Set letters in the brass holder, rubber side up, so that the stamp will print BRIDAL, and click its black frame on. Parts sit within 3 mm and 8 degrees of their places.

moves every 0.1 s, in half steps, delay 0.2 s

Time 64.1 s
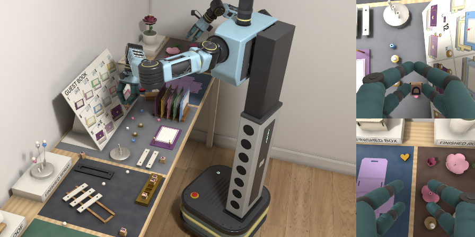C536 R531738763444582513524501597033t519476631i519524631m481524631r481476631e632720771 L454754618486588454407504538000t519504631i519491631m481486631r481516631e489693573

L526516339494500500500e633528416
L538516341494500500500e642526429
L546518344493500499500
L553520345493498499500
L555520346e642494470
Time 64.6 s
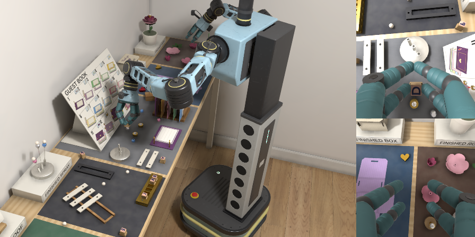C536 R531738762444582513524501597033t519476631i519524631m481524631r481476631e632720771 L459757585486587452407506537000t519504631i519491631m481486631r481516631e517698555

L555518346494498500500e637486482
L555518346e619460493
L556518345494500500500e598420500
L556518345494500500500e563390509
L554516351e535382516
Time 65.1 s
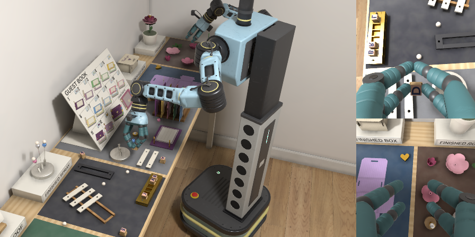C536 R532738762444582513524501597033t519476631i519524631m481524631r481476631e632720771 L470762554487586450407507536000t519504631i519491631m481486631r481516631e543692551

L550514358496498499500e511392518
L546514371497498500500e492408520
L541514388e478426518
L532516412e468446514
L523522442497500500500t500499499e462466509
